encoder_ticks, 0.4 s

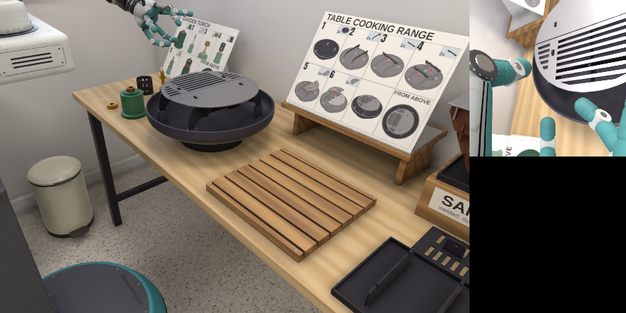R joints -43 49 94 -61 76 -34, 582 194 285, 42 -78 -47, -18 44 -88, 62, tips 0 -39 147, 113 -36 129, 23 31 147, -23 31 147, -113 -37 129. Torso joints 837. Base. Camera -46 -898 568, 54 65 -53, 77 -63 1
1560,2602,3117,1349,2912,1657,62,0,-39,147,113,-36,129,23,31,147,-23,31,147,-113,-37,129,837,0,0,2048

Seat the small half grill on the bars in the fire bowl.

1560,2601,3116,1350,2916,1655,62,0,-39,147,112,-37,130,23,31,147,-23,31,146,-112,-37,130,837,0,0,2048
